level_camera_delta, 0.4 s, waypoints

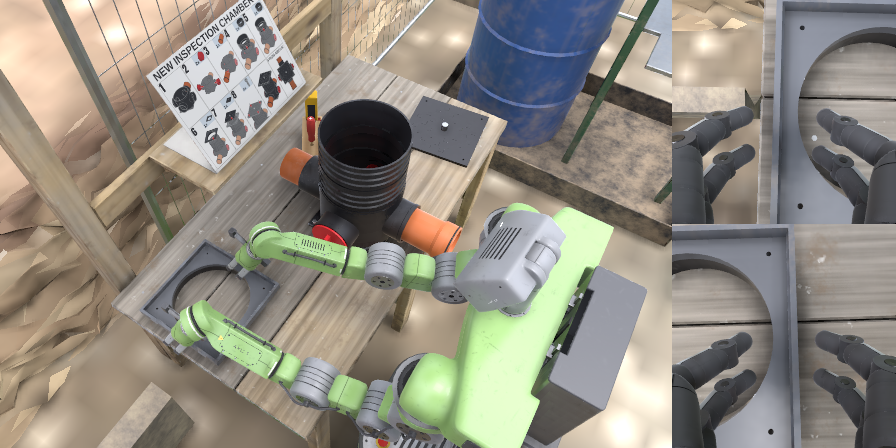R -272 1378 781, -39 88 25, 54 0 84, 51, tips 19 -34 147, 18 34 146, -18 34 146, -18 -34 147. L -413 1378 561, -39 89 25, 54 0 84, 52, tips 18 34 146, 18 -33 147, -18 -34 146, -18 34 147. Base. Camera 1474, 0 83 55, 100 0 0

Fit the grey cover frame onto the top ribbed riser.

R477552516500500500501t500499500i500500500m500500500r500500500 L476553515500500500501t500500500i500500500m500500500r500500500 B500500500
